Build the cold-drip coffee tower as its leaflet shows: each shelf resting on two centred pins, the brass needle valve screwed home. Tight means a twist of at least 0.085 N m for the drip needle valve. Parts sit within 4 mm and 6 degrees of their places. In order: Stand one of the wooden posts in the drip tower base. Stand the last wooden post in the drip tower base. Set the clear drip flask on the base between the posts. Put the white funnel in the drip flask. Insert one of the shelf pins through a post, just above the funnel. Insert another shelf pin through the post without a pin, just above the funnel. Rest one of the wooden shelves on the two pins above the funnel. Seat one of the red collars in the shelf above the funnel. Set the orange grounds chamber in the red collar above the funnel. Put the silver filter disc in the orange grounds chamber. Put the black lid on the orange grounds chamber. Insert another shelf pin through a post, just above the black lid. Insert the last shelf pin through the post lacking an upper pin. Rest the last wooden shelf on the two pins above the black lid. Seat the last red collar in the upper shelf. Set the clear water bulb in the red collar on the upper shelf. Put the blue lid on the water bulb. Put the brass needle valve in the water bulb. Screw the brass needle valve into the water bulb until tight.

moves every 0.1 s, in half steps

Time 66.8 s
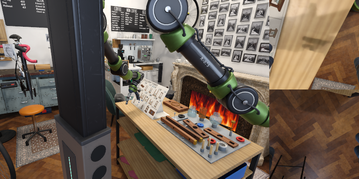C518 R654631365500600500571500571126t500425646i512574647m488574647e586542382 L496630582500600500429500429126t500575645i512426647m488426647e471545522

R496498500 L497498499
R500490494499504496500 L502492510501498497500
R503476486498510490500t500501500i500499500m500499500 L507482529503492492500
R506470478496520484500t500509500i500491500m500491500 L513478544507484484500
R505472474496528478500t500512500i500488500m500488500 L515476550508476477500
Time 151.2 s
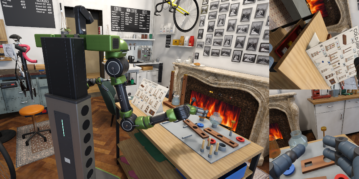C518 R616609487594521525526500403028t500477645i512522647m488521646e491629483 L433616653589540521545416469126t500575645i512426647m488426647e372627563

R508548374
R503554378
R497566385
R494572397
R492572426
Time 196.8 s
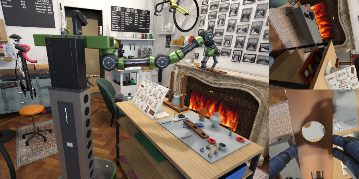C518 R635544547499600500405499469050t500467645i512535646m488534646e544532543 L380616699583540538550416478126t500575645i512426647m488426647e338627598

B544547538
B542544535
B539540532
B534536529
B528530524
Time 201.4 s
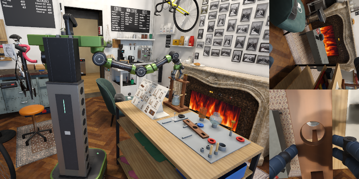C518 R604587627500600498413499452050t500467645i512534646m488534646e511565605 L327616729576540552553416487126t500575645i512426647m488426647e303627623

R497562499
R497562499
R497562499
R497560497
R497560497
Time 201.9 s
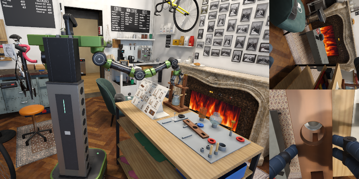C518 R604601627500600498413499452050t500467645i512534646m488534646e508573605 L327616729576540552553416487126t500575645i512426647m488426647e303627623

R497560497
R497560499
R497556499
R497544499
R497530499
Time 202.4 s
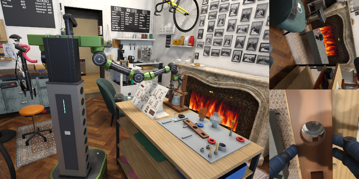C518 R604614627500600498413499452050t500467645i512534646m488534646e506578605 L327616729576540552553416487126t500575645i512426647m488426647e303627623

hold
hold
hold
hold
R499500498
hold
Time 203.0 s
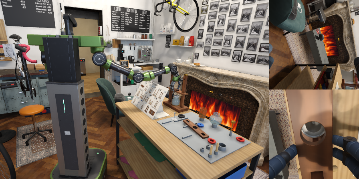C518 R604615627500600498413499452050t500467645i512534646m488534646e506578605 L327616729576540552553416487126t500575645i512426647m488426647e303627623

R499502498
hold
hold
R499502498500502500500t500514498i500488498m500487498
Rt500505499i500496499m500496499
Rt500499500i500501500m500501500
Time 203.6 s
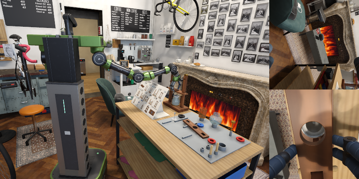C518 R604615627500600498412499452052t500466645i512535646m488535646e506578605 L327616729576540552553416487126t500575645i512426647m488426647e303627623

Rt500498500i500502500m500502500
Rt500497500i500503500m500503500
R497496497t500496500i500504500m500504500
R497476497t500492500i500507500m500507500
R494458496i500505500m500505500
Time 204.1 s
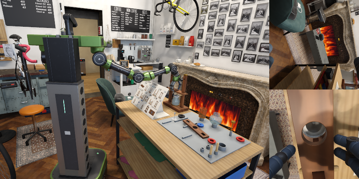C518 R604614627500600498412499452061t500461645i512539646m488539646e506578605 L327616729576540552553416487126t500575645i512426647m488426647e303627623

R478446487
R458446471
R434460449
R418474429
R416488408499498503500
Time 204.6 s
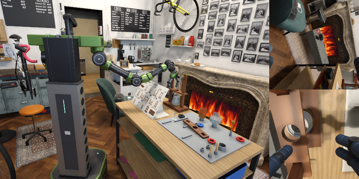C518 R593605618501600498412500452069t500456645i512542646m488542646e502586601 L327616729576540552553416487126t500575645i512426647m488426647e303627623

R428494395
R458496383496500506500
R487496376494500507500
R520494378
R547494385497496503500
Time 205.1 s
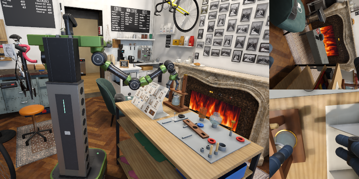C518 R589604593498600495412496452069t500456645i512542646m488542646e499591590 L327616729576540552553416487126t500575645i512426647m488426647e303627623

R566492394501492497500
R574492404506490493500
R564494418505492491500
R547494434506494493500
R527496459
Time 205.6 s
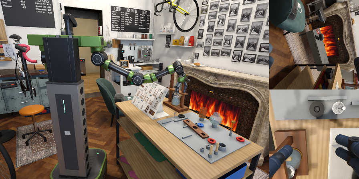C518 R603603575501600499415500447069t500456645i512542646m488542646e507578579 L327616729576540552553416487126t500575645i512426647m488426647e303627623

hold
R502498493
R499498496499500498500
hold
hold
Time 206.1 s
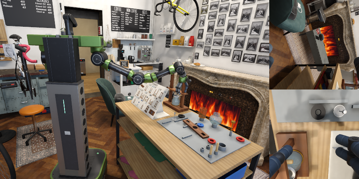C518 R604603574502600499416501446069t500456645i512542646m488542646e507576577 L327616729576540552553416487126t500575645i512426647m488426647e303627623

B498498499
R497498499 B492493495
B484486489
B475478484
B468472480
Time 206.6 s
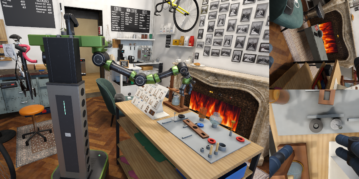C518 R610603557502600498414501450069t500456645i512542646m488542646e513576566 L339616722578540549552416485126t500575645i512426647m488426647e310627617

B461467476
B456462472
B453459470
B452459469
B451459468
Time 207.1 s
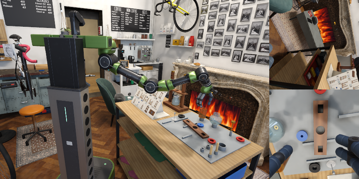C518 R625604508501600498409501458069t500456645i512542646m488542646e529576524 L372616699582540541551416480126t500575645i512426647m488426647e333627597

B452459469
B455461471
B459465474
B465471477
B473476482
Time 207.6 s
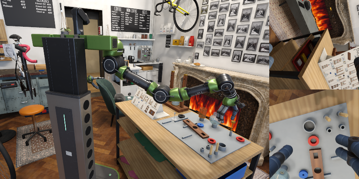C518 R635604452501600499405501469069t500456645i512542646m488542646e541576482 L405615670586540532548416474126t500575645i512426647m488426647e354627575

B481483487
B489490493
hold
hold
hold
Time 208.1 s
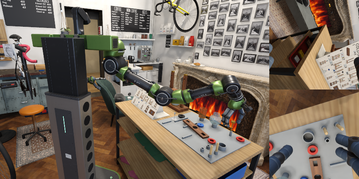C518 R635603444501600498404501471069t500456645i512542646m488542646e543576472 L410616666587540530548416474126t500575645i512426647m488426647e359627570

hold
hold
hold
hold
hold
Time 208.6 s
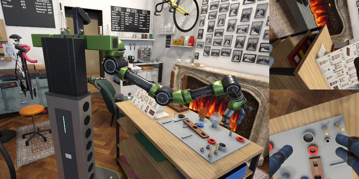C518 R636603443501600498404501471069t500456645i512542646m488542646e543576472 L410616666587540530548416473126t500575645i512426647m488426647e359627570

hold
hold
hold
hold
R494518517t500503500i500498500m500498500
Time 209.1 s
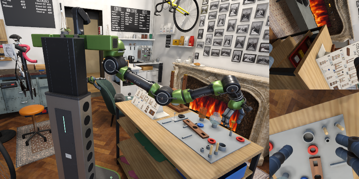C518 R636603444501600498404501471069t500456645i512542646m488542646e543576472 L410616666587540530548416473126t500575645i512426647m488426647e359627570

R490542540t500505500i500496500m500496500
R488568567501502502500t500502500i500498500m500498500
R486582585503504501500t500507500i500495500m500495500
R486590594503504501500t500499500i500500501m500500501
R484596595503504501500
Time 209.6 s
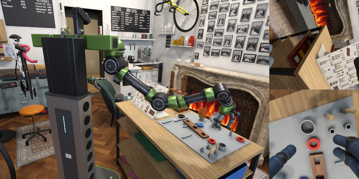C518 R634619460501600499404500473060t500461645i512539647m488539646e539589480 L410616666587540530548416474126t500575645i512426647m488426647e359627570

R484598590i500502500
R486600583503504501500m500501500
R488592563
R492576540
R495548519
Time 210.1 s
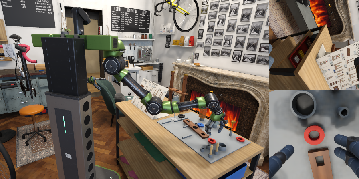C518 R631639474500600500403500475064t500459645i512540646m488540647e533600490 L410616666587540530548416473126t500575645i512426647m488426647e359627570

hold
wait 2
R497498499
hold
R497508499
R497526499
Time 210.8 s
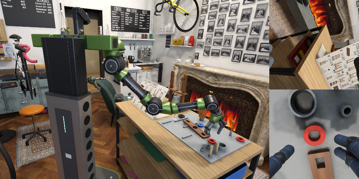C518 R631641475500600500403500475064t500459645i512540646m488540647e532601490 L410616666587540530548416473126t500575645i512426647m488426647e359627570

R497542499
R499548498499500498500
R499544498t500505500i500495500m500495500
R497540499
R497530499t500505500i500495500m500495500
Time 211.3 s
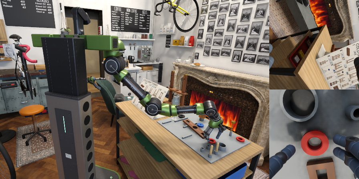C518 R631651475500600500403500475058t500462645i512537646m488537647e531603491 L410616666587540530548416473126t500575645i512426647m488426647e359627570

R497518499500500500500t500505500i500495500m500495500
Rt500505500i500495500m500495500
Rt500505500i500495500m500495500
Rt500505500i500495500m500495500
Rt500504500i500495500m500494500
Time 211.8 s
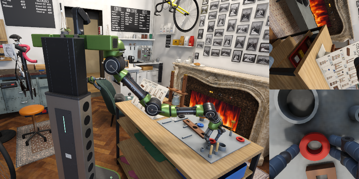C518 R631654475500600500403500475045t500468645i512531646m488531647e531603491 L410616666587540530548416473126t500575645i512426647m488426647e359627570

Rt500499500i500495500m500499500
Rt500501500i500499500m500499499
Rt500505499i500498500m500496499
Rt500510498i500496499m500493499
Rt500512497i500494498m500492498
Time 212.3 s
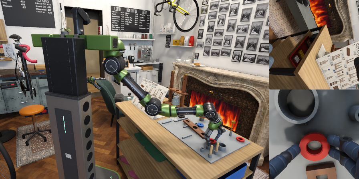C518 R631654475500600500403500475043t500469645i512529647m488530647e530603491 L410616666587540530548416473126t500575645i512426647m488426647e359627570

Ri500493498
Rt500510498m500491498
hold
R497496499
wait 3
R497476499
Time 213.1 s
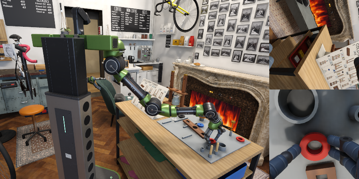C518 R631653475500600500403500475042t500470645i512529646m488530647e530603491 L410616666587540530548416473126t500575645i512426647m488426647e359627570

R498454501
R500430500
R499414503
R502394506
R503378512
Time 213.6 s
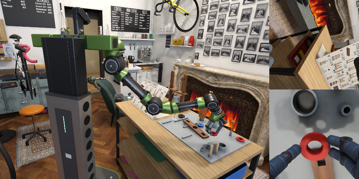C518 R632639475500600500403500475042t500470645i512529646m488530647e532601490 L410616666587540530548416473126t500575645i512426647m488426647e359627570

R506370521
R508370531
R509374544499498503500
R508378557498496505500
R508386574496492510500
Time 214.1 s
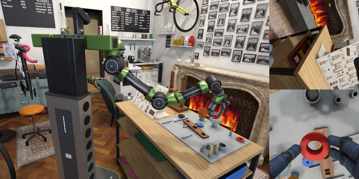C518 R634609484499600499404499473042t500470645i512529646m488530647e540592493 L410616666587540530548416473126t500575645i512426647m488426647e359627570

R506396586494488513500
R502406596491484516500
R498414604490482519500
R492420609488480520500
R489424614490478519500
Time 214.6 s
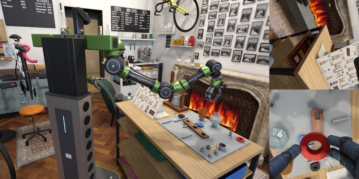C518 R634590506486599491409484462042t500470645i512529646m488530647e550577504 L410616666587540530548416473126t500575645i512426647m488426647e359627570

R484430616490478517500
R482434617491478514500
R478438618490480513500
R476442619492480512500
R473444621493480509500
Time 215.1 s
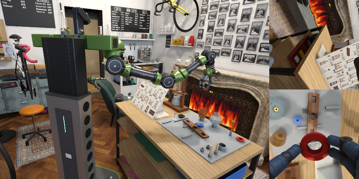C518 R630577532478596481418471450042t500470645i512529646m488530647e554564520 L410616666587540530548416473126t500575645i512426647m488426647e359627570

R471446621494478507500
R468446620495478504500
R466446621497480503500
R465448619499480503500
R464450620499480503500
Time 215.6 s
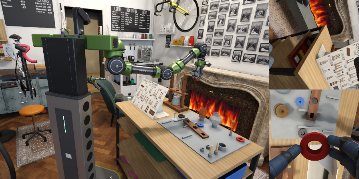C518 R624567556479594474427467440042t500470645i512529646m488530647e553553536 L410616666587540530548416473126t500575645i512426647m488426647e359627570

R462452621500480500500
R460454621502482499500
R459456619505482496500
R459458619507482495500
R458462622509482494500
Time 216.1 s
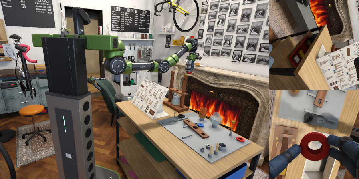C518 R616557585484595473437469428042t500470645i512529646m488530647e549543550 L410616666587540530548416473126t500575645i512426647m488426647e359627570

R458466622509482494500
R459480624510482494500
R460496621512482493500
R464528611516482492500
R469560596519482493500
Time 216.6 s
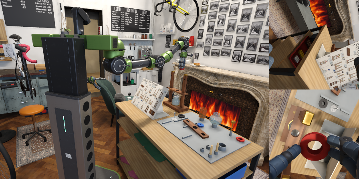C518 R608557612492598480447479418042t500470645i512529646m488530647e542537562 L410616666587540530548416473126t500575645i512426647m488426647e359627570

R479592573520482492500
R489612548520482492500
R495626526523484493500
R498630512523486493500
R499632503519488494500
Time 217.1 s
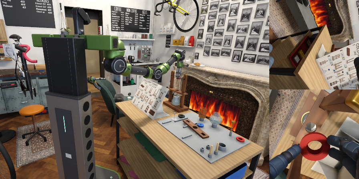C518 R607583621499600495457495410042t500470645i512529646m488530647e538561562 L410616666587540530548416473126t500575645i512426647m488426647e359627570

R498628501516492496500
R497616499510494498500
R497598499506496498500
R497570497504498499500
R497546497
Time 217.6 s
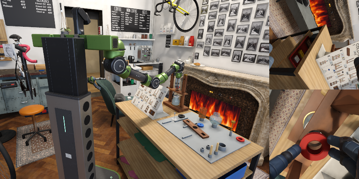C518 R607605621501600501460501408042t500470645i512529646m488530647e534578557 L410616666587540530548416473126t500575645i512426647m488426647e359627570

R497522497
hold
hold
R497498499
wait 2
R497502499
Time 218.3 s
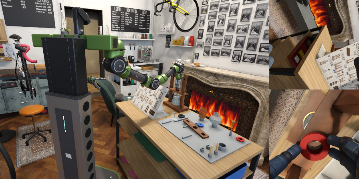C518 R607607621501600501460501408042t500470645i512529646m488530647e533579556 L410616666587540530548416473126t500575645i512426647m488426647e359627570

R498506501
R498510501
R499512498
R499512498
R497512497
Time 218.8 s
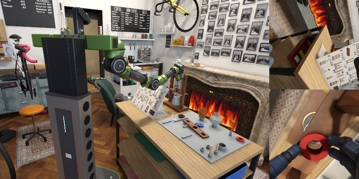C518 R607610622501600501460501408042t500470645i512529646m488530647e533580556 L410616666587540530548416473126t500575645i512426647m488426647e359627570

hold
hold
hold
Rt500507499i500494499m500493499
R499498498500502500500t500502500i500498500m500498500
Rt500499500i500501500m500501500
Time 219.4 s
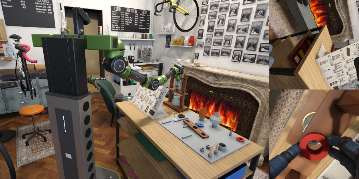C518 R607611622501600501460501409043t500469645i512529646m488530647e533581556 L410616666587540530548416473126t500575645i512426647m488426647e359627570

R497498499500500500500t500498500i500502500m500502500
R497498499t500497500i500504500m500504500
R497494499t500496500i500505500m500505500
R497478499t500492500i500509500m500510500
R497456499i500507500m500507500
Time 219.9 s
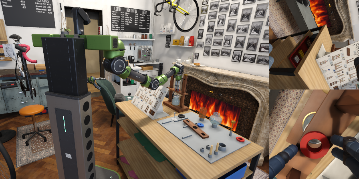C518 R607609622501600501460501408057t500463645i512536647m488537647e533580556 L410616666587540530548416473126t500575645i512426647m488426647e359627570

R497430499m500504500
R496410501
R497390508t500499500
R495376515t500496500i500504500m500503500
R495368521t500493500i500507500m500507500
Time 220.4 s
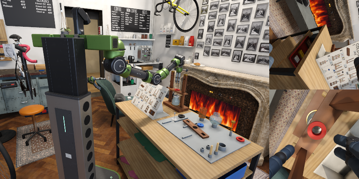C518 R607588624501600501460501408065t500458645i512540646m488541647e536570559 L410616666587540530548416473126t500575645i512426647m488426647e359627570

R496366523m500506500
R500366517
R507370502500502500500
R518390465502506499500
R531418425504510500500
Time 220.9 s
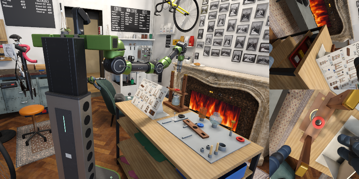C518 R609562623501600501458501409075t500453645i512545646m488545647e540549563 L410616666587540530548416474126t500575645i512426647m488426647e359627570

R540456394504514500500
R545484379504516500500
R545506375503518501500
R543518375503520501500
R542528378501520502500
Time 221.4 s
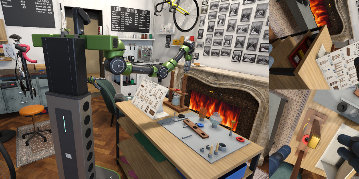C518 R619560598501600504446504416075t500453645i512545646m488545647e547555550 L410616666587540530548416473126t500575645i512426647m488426647e359627570

R543536380500520500500
R543542382500520500500
R545548385500520500500
R546558389500522500500
R546564394498522501500
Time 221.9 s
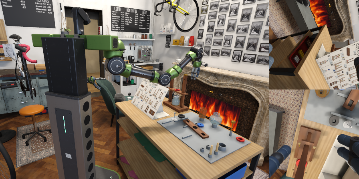C518 R630571573501600505434504425075t500453645i512545646m488545647e550564536 L410616666587540530548416473126t500575645i512426647m488426647e359627570

R547574402498524501500
R546582409498524501500
R544592420497524499500
R542602432496526500500
R538610444496526500500
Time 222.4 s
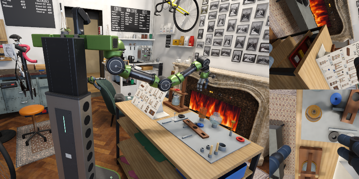C518 R640591555500600503421502438075t500453645i512545646m488545647e550572526 L410616666587540530548416473126t500575645i512426647m488426647e359627570

R532618457496526501500
R525620471496522501500
R518618480496518501500
R511600489497512499500
R504580494
